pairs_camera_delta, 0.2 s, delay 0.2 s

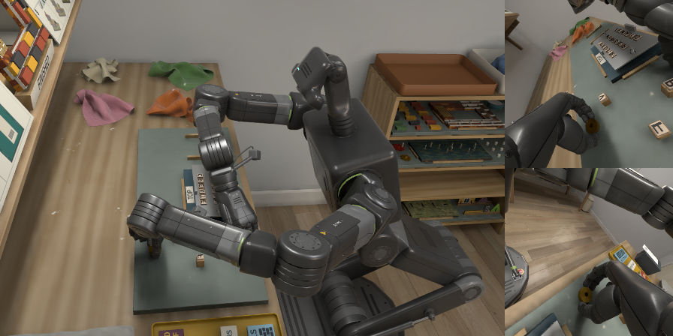R -27 173 1230, -8 80 59, 58 52 -63, 29, tips 15 24 124, 24 68 125, 6 68 125, -10 40 66, -22 39 59. L -228 187 1183, -8 80 59, 27 59 -77, 27, tips 15 -26 125, 23 -69 125, 7 -68 125, -10 -40 66, -22 -39 60. Base. Camera 894, 8 -81 -58

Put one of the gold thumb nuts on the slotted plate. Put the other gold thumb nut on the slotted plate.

R: position x=+0 y=+2 z=+2 rotation rx=+0.0 ry=-0.1 rz=+0.0 grip=-20 thumb thumb_x=+0 thumb_y=+4 thumb_z=+0 index index_x=+0 index_y=-4 index_z=+0 middle middle_x=+0 middle_y=-6 middle_z=+0 ring ring_x=+0 ring_y=+0 ring_z=-1 little little_x=+0 little_y=+0 little_z=+0 | L: position x=+1 y=+1 z=+1 rotation rx=-0.2 ry=+0.3 rz=+0.2 grip=-18 thumb thumb_x=+0 thumb_y=-7 thumb_z=-2 index index_x=+0 index_y=+3 index_z=+0 middle middle_x=+0 middle_y=+4 middle_z=+0 ring ring_x=+0 ring_y=+0 ring_z=-1 little little_x=+0 little_y=+1 little_z=+0 | base forward=+0 left=+0 turn_left=+0.0
